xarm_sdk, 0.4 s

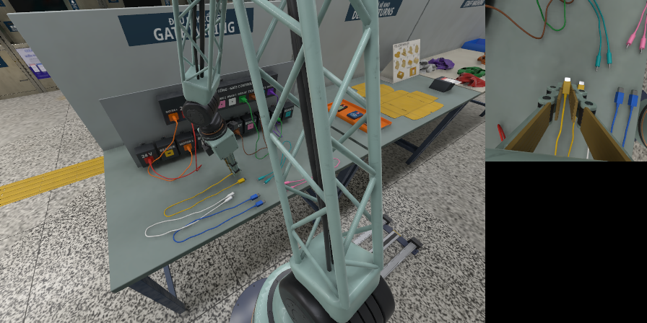R 539 -59 55, 3 -29 -96, -99 -10 0, 14. Base. Head -29 44. Camera 52 170 630, 62 -35 -70, -48 -88 0
arm.set_servo_cartesian([539.3, -58.7, 54.6, -179.8, -16.9, -84.2])
arm.set_gripper_position(70)
base.move(0.0, 0.0, 0.0)
head.move(-28.9, 44.5)

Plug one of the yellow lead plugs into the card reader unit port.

arm.set_servo_cartesian([542.5, -48.9, 150.0, -180.0, -17.1, -64.6])
arm.set_gripper_position(0)
base.move(0.1, 0.0, 0.0)
